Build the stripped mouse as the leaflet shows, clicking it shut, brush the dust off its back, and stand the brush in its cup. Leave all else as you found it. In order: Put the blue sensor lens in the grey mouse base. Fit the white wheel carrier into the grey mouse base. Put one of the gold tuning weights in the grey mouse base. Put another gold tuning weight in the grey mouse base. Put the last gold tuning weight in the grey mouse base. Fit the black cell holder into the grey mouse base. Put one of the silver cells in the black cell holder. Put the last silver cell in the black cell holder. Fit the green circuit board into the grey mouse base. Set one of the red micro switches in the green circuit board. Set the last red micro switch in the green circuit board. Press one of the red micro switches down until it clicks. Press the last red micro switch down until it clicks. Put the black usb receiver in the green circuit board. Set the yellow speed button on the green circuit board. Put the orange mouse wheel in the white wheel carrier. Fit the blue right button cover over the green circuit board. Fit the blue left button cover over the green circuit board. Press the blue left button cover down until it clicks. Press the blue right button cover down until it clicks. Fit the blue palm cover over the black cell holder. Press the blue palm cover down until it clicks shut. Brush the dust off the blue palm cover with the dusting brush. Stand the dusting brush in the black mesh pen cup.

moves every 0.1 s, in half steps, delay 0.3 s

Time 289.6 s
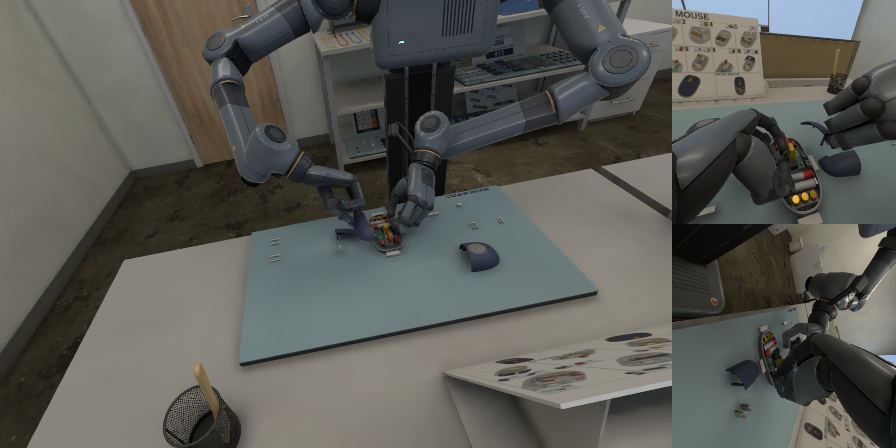C539 R491610383525582449592497540000t519550619i525563625m506543575r487540566e425540469 L512617387438577485483505598006t517470607i525438609m506456575r487460566e624563419

R508522500500502500500 L500504500e497496497
R501514501
hold
R500502500
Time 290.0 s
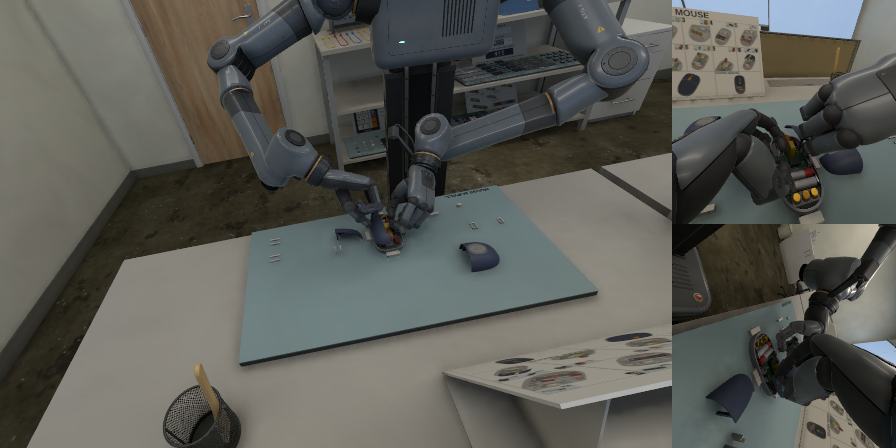C539 R498614384524583449594493533000t519550619i525563625m506543575r487540566e426544468 L512618387438577485483505598006t517470607i525438609m506456575r487460566e624563420

hold
R500500500
hold
hold
R500500500500498500500
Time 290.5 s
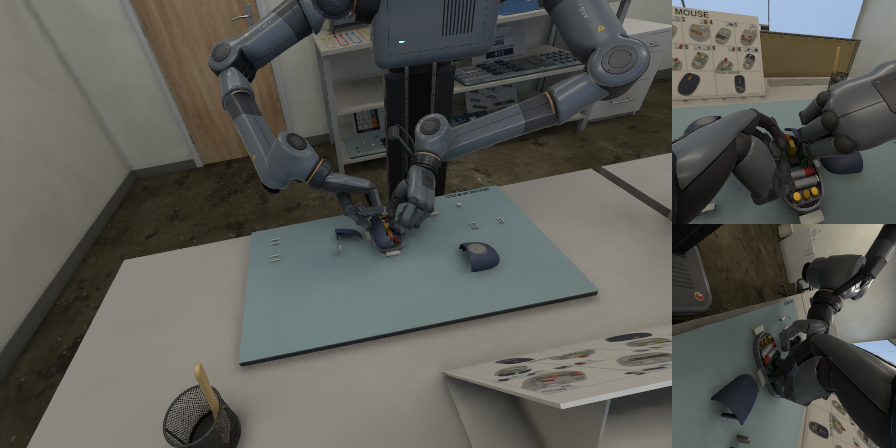C539 R498615384523583449594494533000t519550619i525563625m506543575r487540566e427545468 L512618387438577485483505598006t517470607i525438609m506456575r487460566e624563419

R500502500501498501500
R500502500503498503500
R500504500
hold
hold
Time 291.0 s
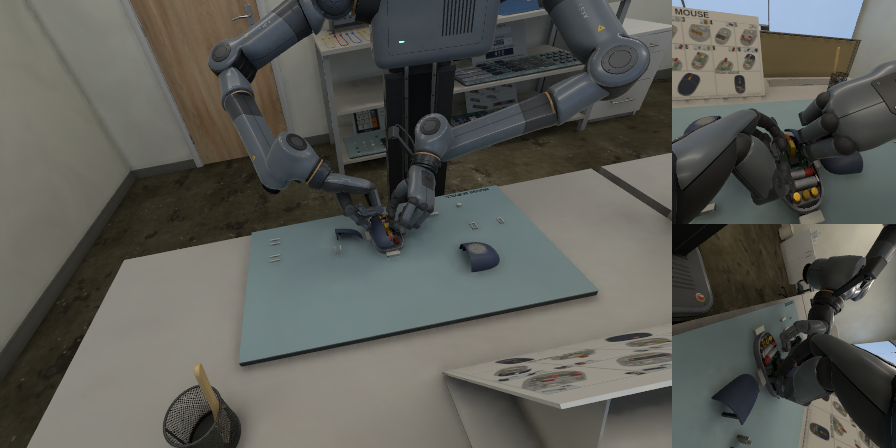C539 R498615384523583450594494534000t519550619i525563625m506543575r487540566e427545468 L512618387438577485483505598006t517470607i525438609m506456575r487460566e624563419

hold
R500502500499500499500
R500504500
R501504501
hold
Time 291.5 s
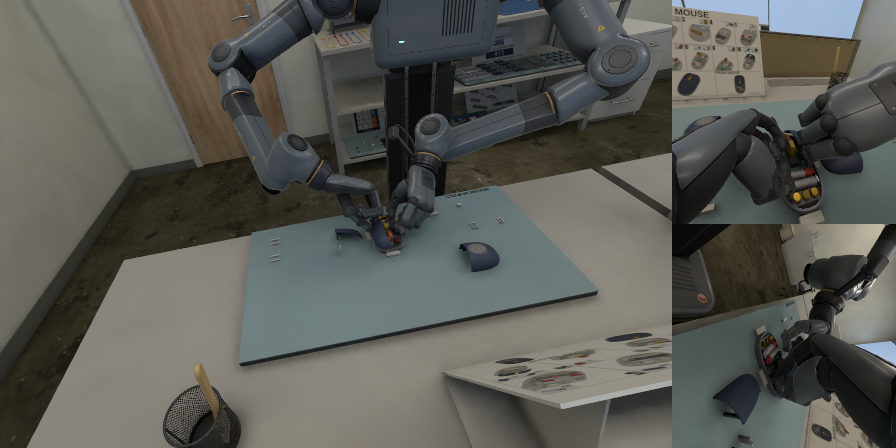C539 R498616384523584450594494534000t519550619i525563625m506543575r487540566e427545467 L512618387438577485483505598006t517470607i525438609m506456575r487460566e624563419

hold
R500500500
hold
hold
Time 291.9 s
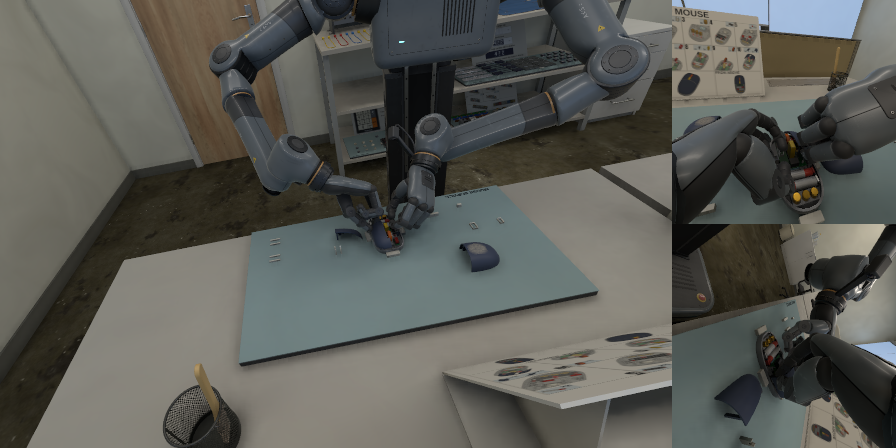C539 R498617384524583450594494534000t519550619i525563625m506543575r487540566e427546468 L512618387438577485483505598006t517470607i525438609m506456575r487460566e624563419

R500500500499500504500
R500500500499500507500
R501500501499500507500
hold
R501500499499500501500
hold
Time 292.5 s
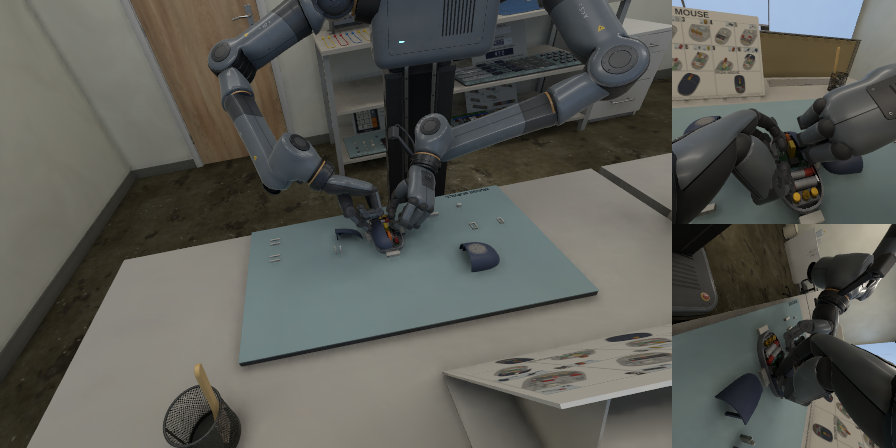C539 R498617384521583449594497534000t519550619i525563625m506543575r487540566e427545467 L512618387438577485483505598006t517470607i525438609m506456575r487460566e624563419

hold
hold
Rt497481505i500504500
Rt495467507i500507500
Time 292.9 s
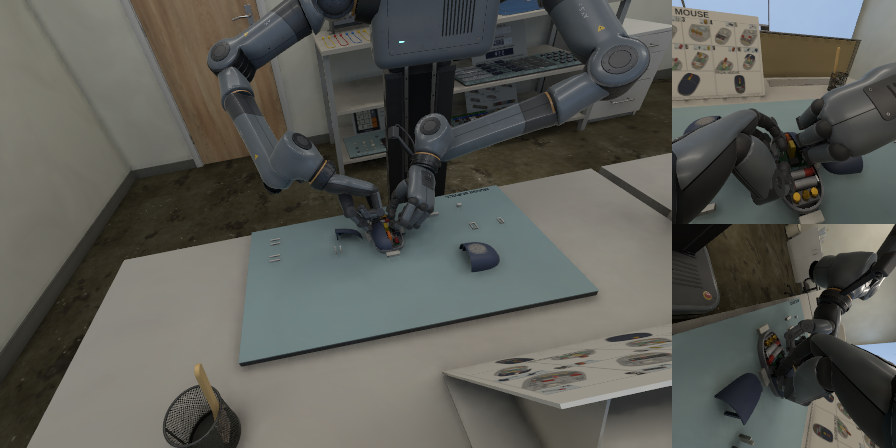C539 R498617384520583448594499534000t519550619i525563625m506543575r487540566e427544467 L512618387438577485483505598006t517470607i525438609m506456575r487460566e624563419

Rt495459506i501509500
Rt498485502i501505500
R501500501t501508499i500499500
Rt502519498i499494500
